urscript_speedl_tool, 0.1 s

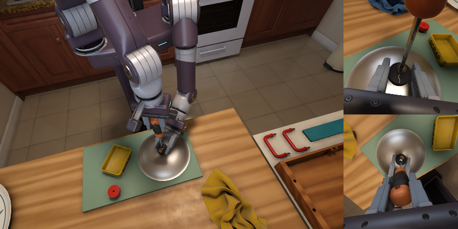R -71 459 296, 0 100 0, -99 0 16, 32. L -70 624 300, -44 51 -74, -86 1 51, 41. Base. Camera 693, -4 81 59, 100 5 0

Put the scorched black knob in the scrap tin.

speedl(in_tool([-0.002, -0.009, 0.000, -0.01, 0.01, -1.82]), a=5) # right
rq_move(255) # right
speedl(in_tool([0.000, 0.000, 0.000, 0.00, 0.00, 0.00]), a=5) # left
rq_move(171) # left
set_base([0.000, 0.000, 0.00])
